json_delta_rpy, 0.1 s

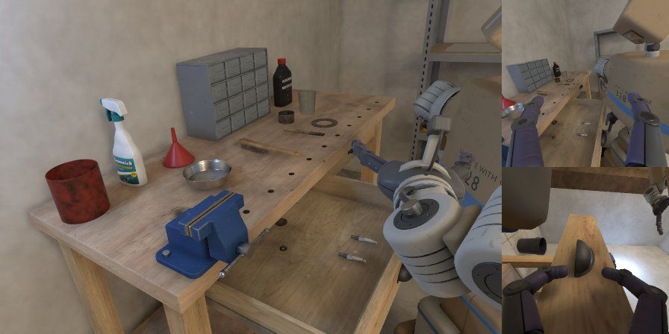R 154 -121 47, 90 43 6, -5 -2 100, 45, tips 0 -31 130, 0 30 131. L 341 71 437, -46 -89 -7, -88 46 -9, 126, tips 0 75 146, 0 -74 147. Camera 631 494 656, -12 -89 -43, -98 17 -8

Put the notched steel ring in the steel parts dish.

{"right": {"position": {"x": -2.4, "y": -1.7, "z": 0.1}, "grip": 0.35}}
